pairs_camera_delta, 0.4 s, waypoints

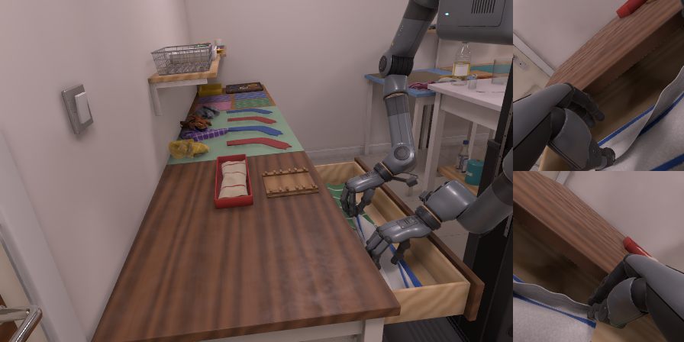R 296 126 1025, -19 91 38, -98 -14 -15, 0, tips 17 36 125, 24 50 125, 6 54 126, -13 48 121. L 325 223 851, -14 91 39, 99 10 13, 42, tips 17 -17 123, 26 -76 125, 6 -76 125, -15 -76 121. Base. Camera 1325, -8 -91 -41

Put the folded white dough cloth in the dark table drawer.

R: position x=+0 y=+0 z=+0 thumb thumb_x=+3 thumb_y=+29 thumb_z=-12 index index_x=-1 index_y=-16 index_z=-7 middle middle_x=+0 middle_y=-10 middle_z=-5 ring ring_x=+0 ring_y=+1 ring_z=+0 | L: position x=+0 y=+17 z=+39 rotation rx=-3.8 ry=-0.2 rz=-0.3 grip=+1 thumb thumb_x=+0 thumb_y=+0 thumb_z=+0 index index_x=+0 index_y=+0 index_z=+0 middle middle_x=+0 middle_y=+0 middle_z=+0 ring ring_x=+0 ring_y=+0 ring_z=+0 | base forward=+0 left=+0 turn_left=+0.0
